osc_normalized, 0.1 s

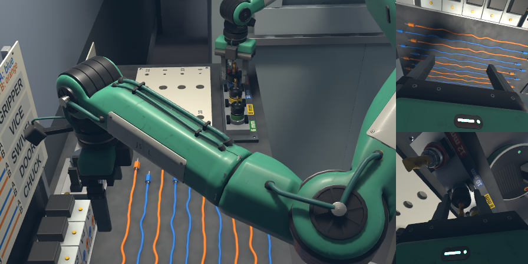R 377 -417 934, 0 1 -100, -93 36 0, 49. L 619 296 1117, 0 0 -100, 0 -100 0, 110. Base. Camera 456 890 1676, 2 -81 -59, -100 -1 -2

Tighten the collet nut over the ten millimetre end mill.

[0.000, 0.000, 0.000, 0.000, 0.000, 0.000, 0.06, 0.000, 0.000, 0.000, 0.000, 0.000, 0.000, -1.00, 0.000, 0.000, 0.000]
